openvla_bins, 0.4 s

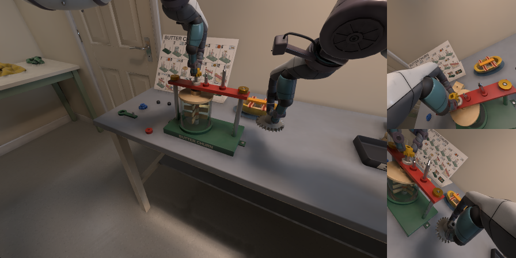R 224 -47 436, 0 80 60, 12 -60 79, 12, tips 22 35 153, 24 79 155, 9 56 78. L 6 -187 468, 2 78 62, -28 60 -75, 8, tips 22 -38 153, 24 -77 155, 9 -56 78. Base. Camera 374, 0 -79 -61

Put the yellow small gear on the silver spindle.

128 128 128 128 128 128 0 128 128 128 128 128 128 128 128 128 129 139 136 128 128 128 0 128 128 128 128 128 128 128 128 128 128 128 128
